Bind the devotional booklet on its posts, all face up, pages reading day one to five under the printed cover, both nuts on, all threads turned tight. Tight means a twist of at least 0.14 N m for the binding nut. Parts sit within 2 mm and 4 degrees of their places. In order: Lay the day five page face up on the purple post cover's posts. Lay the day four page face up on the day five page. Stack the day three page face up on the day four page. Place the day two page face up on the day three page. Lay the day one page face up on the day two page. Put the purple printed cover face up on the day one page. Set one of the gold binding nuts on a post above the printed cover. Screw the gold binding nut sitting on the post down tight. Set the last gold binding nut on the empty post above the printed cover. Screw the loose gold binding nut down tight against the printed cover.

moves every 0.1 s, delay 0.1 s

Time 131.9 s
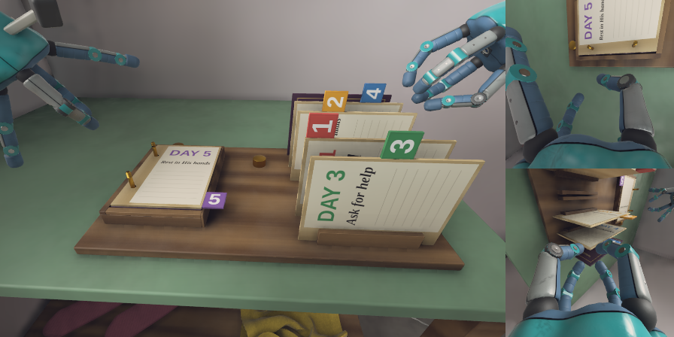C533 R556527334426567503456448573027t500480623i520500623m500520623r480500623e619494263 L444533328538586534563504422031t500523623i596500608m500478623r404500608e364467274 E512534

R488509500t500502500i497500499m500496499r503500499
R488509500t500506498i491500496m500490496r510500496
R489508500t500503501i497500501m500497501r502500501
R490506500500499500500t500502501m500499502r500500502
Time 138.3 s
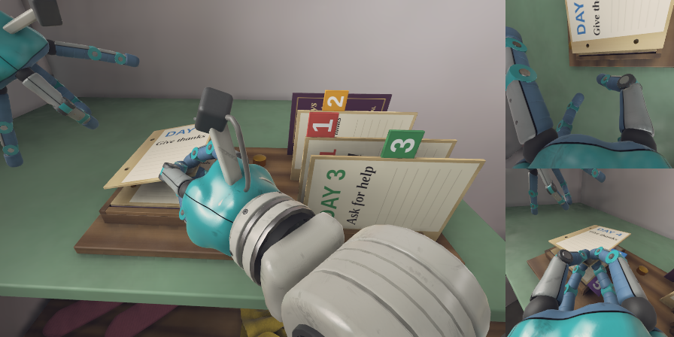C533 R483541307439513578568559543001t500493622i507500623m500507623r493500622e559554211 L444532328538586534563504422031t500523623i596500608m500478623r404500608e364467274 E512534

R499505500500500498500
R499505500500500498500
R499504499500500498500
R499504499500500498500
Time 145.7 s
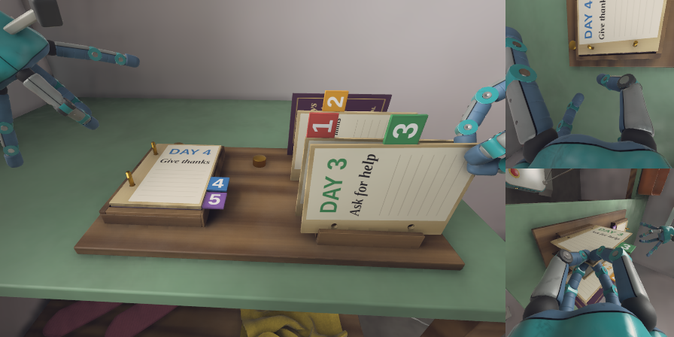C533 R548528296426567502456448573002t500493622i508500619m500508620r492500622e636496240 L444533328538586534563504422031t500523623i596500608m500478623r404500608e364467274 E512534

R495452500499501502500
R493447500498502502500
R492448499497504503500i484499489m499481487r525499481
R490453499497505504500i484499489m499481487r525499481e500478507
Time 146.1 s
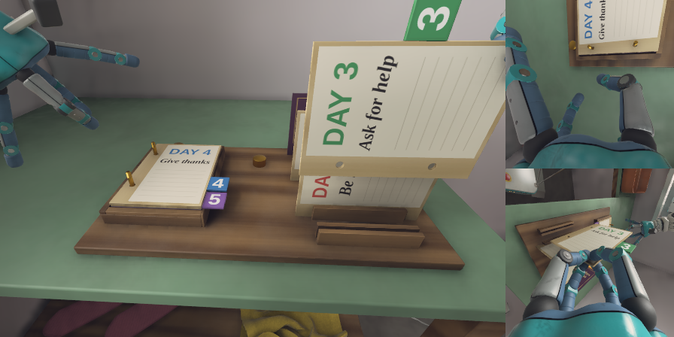C533 R546511296424565503458449575002t500493622i508500619m500508620r492500622e636488243 L444533328538586534563504422031t500523623i596500608m500478623r404500608e364467274 E512534

R486464498495506506500i484498489m499481487r525499481
R481477496493508508500i484498489m499481487r525498481
R477488495492511510500i484498489m498481487r525498481
R475494495491512510500i484498489m498481487r525498481
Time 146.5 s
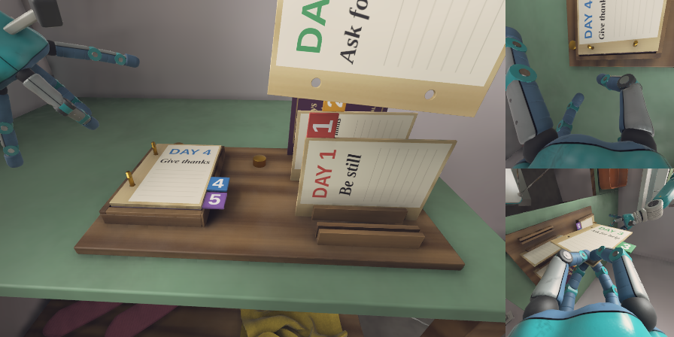C533 R539495295419558506473453584002t500493622i508500619m500508620r492500622e635481246 L444533328538586534563504422031t500523623i596500608m500478623r404500608e364467274 E512534

R474496494491513511500t499517488i484498489m498481487r525498481
R474496494491513511500t499517488i484498489m498482488r525498481
R475497494490513511500t499517488i484498489m498482488r525498481
R475496495490513511500t499517488i484497489m498482488r525498481
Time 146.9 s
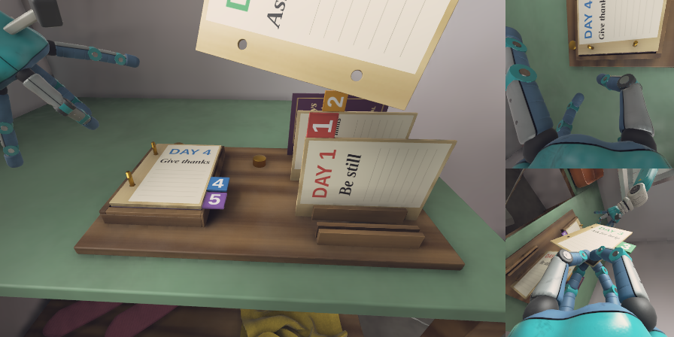C533 R527493293413546515496463593002t500493622i508500619m500508620r492500622e634483248 L444533328538586534563504422031t500523623i596500608m500478623r404500608e364467274 E512534

R474497495490513511500t499517488i484497489m498482488r525497481
R474500494491513511500t499517488i484497489m498482488r525497481
R475507494491513511500t499517488i484497489m497482488r525497481
R475515495490512511500t499517488i484497489m497482488r525497481
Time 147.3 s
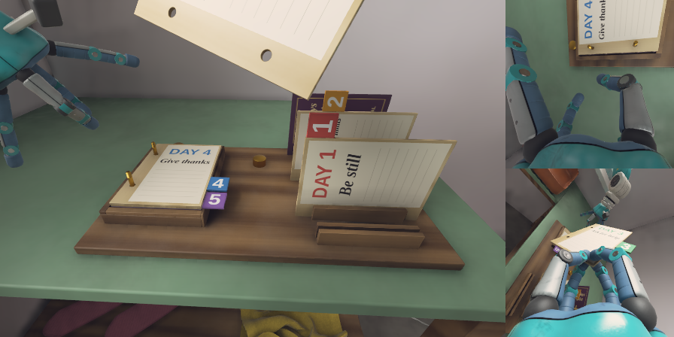C533 R516493291410535526519478596002t500493622i508500619m500508620r492500622e632483252 L444533328538586534563504422031t500523623i596500608m500478623r404500608e364467274 E512534

R475523496490512511500t499517488i484497489m497482488r525497481
R476528497490513511500t499517488i484497489m497482488r525497481
R476529497490514511500t499517488i484497489m497482488r525497481
R476529496491514511500t499517488i484497489m497482488r525497481
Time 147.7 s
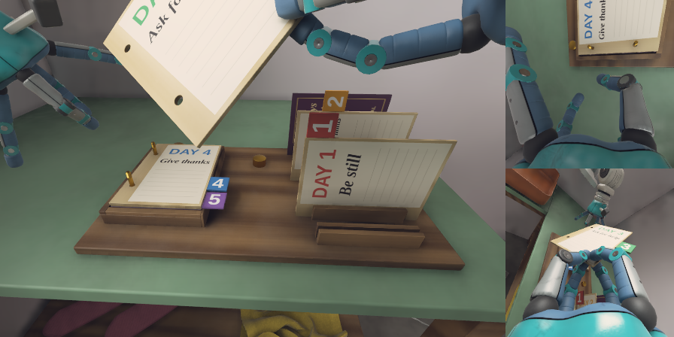C533 R505503290411525538539498592002t500493622i508500619m500508620r492500622e622507253 L444533328538586534563504422031t500523623i596500608m500478623r404500608e364467274 E512534

R476529496491513510500t499517488i484497489m497482488r525497481
R476530497491513510500t499517488i484497489m497482488r525497480
R476529498491513510500t499517488i484497489m497482488r525497480
R478527500491513511500t499517488i484496489m497482488r525497481
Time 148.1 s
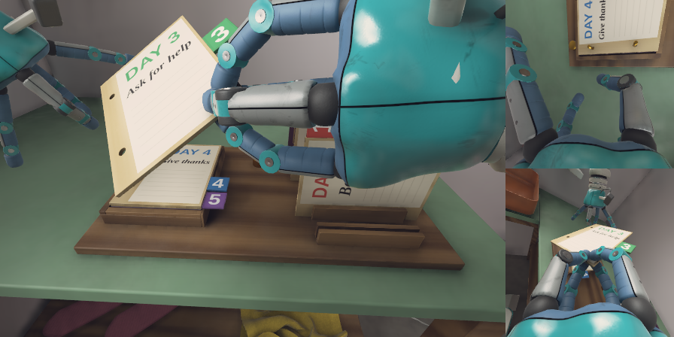C533 R495516289416518552555519581002t500493622i508500619m500508620r492500622e603537240 L444533328538586534563504422031t500523623i596500608m500478623r404500608e364467274 E512534

R481525507490513511500t499517488i484496490m497483489r525497481e457529462
R483522515490512510500t499517488i484496490m497483489r525497481
R486520522491512510500t499517488i484496490m497483489r525496481
R488518526491513511500t499517488i484496489m497483489r525496481
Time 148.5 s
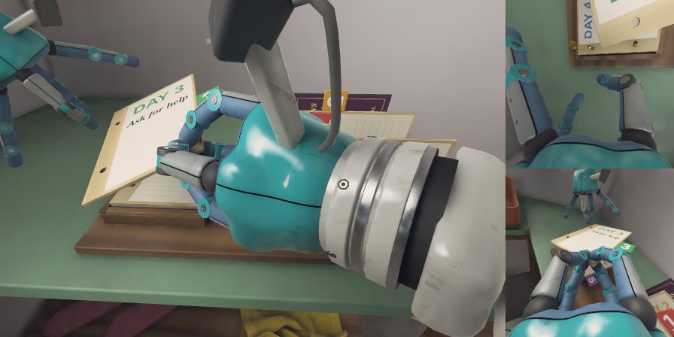C533 R487527294425514565564540566002t500493622i508500619m500508620r492500622e583550224 L444533328538586534563504422031t500523623i596500608m500478623r404500608e364467274 E512534

R490517525491512510500t499517488i485496489m496483489r525496481
R491516521492510509500t499517488i485496490m496483489r525496481
R494515515494508507500t499517488i485496490m496483489r525496481
R496512509496506504500t499517488i485496490m496483489r525496481
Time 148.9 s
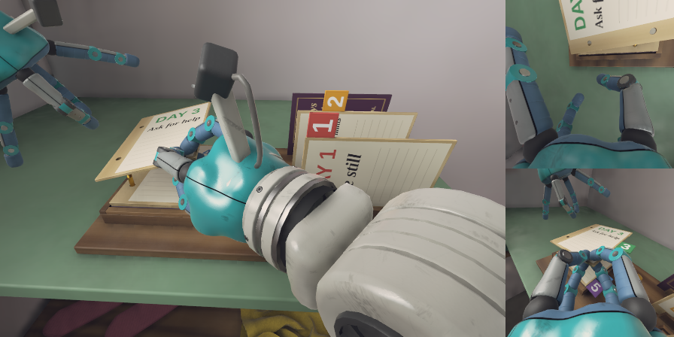C533 R483534304434513574567555550002t500493622i508500619m500508620r492500622e566553216 L444533328538586534563504422031t500523623i596500608m500478623r404500608e364467274 E512534

R498506504t499517488i485496490m496483489r525496481
Rt499517488i485496490m496483489r525496481
Rt499517488i485496490m496483489r525496481 L500499500
R500499499t499517488i485496490m496483490r525496481
Rt499517488i485496490m496484490r525496481
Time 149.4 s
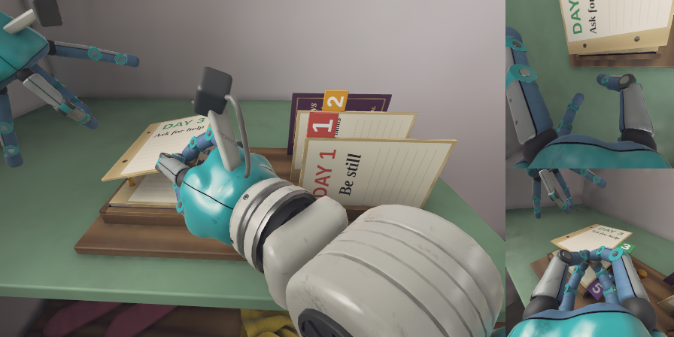C533 R482538307437513577567559544002t500493622i508500619m500508620r492500622e561553214 L444533328538586534563504422031t500523623i596500608m500478623r404500608e364467274 E512534

R499501497500502500500t499517488i485495490m496484490r525496481
R499503496500504500500t499517488i485495490m496484490r525496481
R499504497t499517488i485495490m496484490r525496481
R499504499t499517488i485495490m496484490r525496481
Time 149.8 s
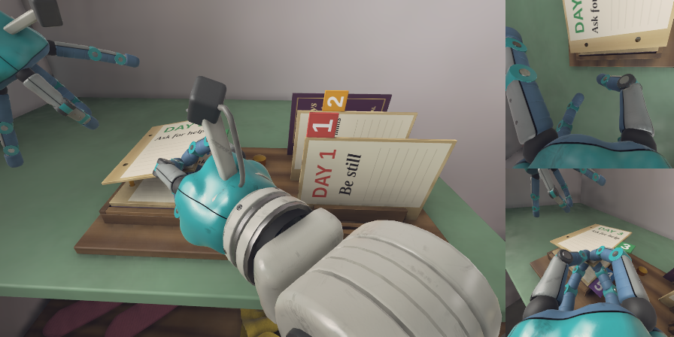C533 R482539306440514579569559542002t500493622i508500619m500508620r492500622e558554211 L444533328538586534563504422031t500523623i596500608m500478623r404500608e364467275 E512534

R500504500t499517488i485495490m496484490r525496481
R500503499500500499500t499517488i485495490m495484490r525495481
R500503499t498517488i485495490m495484490r525495481
R499503500500500498500t498517488i486495490m495484490r525495480
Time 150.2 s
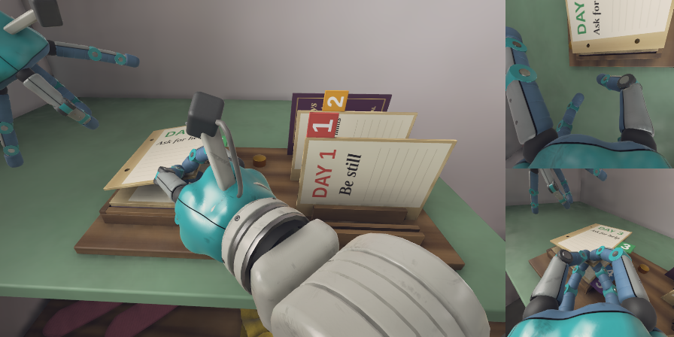C533 R482541306440514579569559542002t500493622i508500619m500508620r492500622e558554209 L444533328538586534563504422031t500523623i596500608m500478623r404500608e364467274 E512534

R499504500500500497500t498517488i486495490m495484490r526495479
R499503499500500497500t498517488i486495490m495484490r525495481
R499503499500500498500t498517488i486495490m495484490r525495481
R499502499500500498500t498517488i486495491m495485490r525495481e502500502
